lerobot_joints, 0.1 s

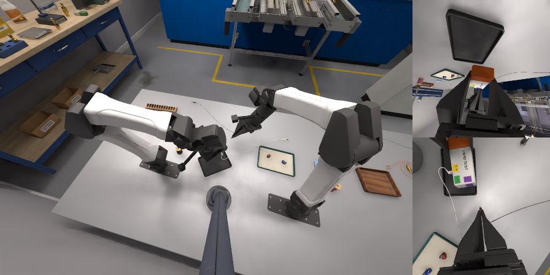R joints 37 18 97 61 64 79, 271 4 98, -22 38 -90, 67 73 14, 4. L joints 77 -28 137 41 112 24, 160 86 89, 48 -36 -80, 70 71 10, 40. Camera -94 21 631, 50 16 -85, 31 -95 0
{"right_j1.pos": 37.4, "right_j2.pos": 17.9, "right_j3.pos": 97.3, "right_j4.pos": 61.4, "right_j5.pos": 64.3, "right_j6.pos": 79.1, "right_grip.pos": 5, "left_j1.pos": 76.7, "left_j2.pos": -27.7, "left_j3.pos": 136.6, "left_j4.pos": 41.4, "left_j5.pos": 112.5, "left_j6.pos": 24.5, "left_grip.pos": 54}

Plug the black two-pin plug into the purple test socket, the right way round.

{"right_j1.pos": 37.4, "right_j2.pos": 17.3, "right_j3.pos": 98.4, "right_j4.pos": 60.7, "right_j5.pos": 63.4, "right_j6.pos": 81.5, "right_grip.pos": 0, "left_j1.pos": 77.6, "left_j2.pos": -28.2, "left_j3.pos": 136.8, "left_j4.pos": 41.8, "left_j5.pos": 113.2, "left_j6.pos": 25.4, "left_grip.pos": 41}
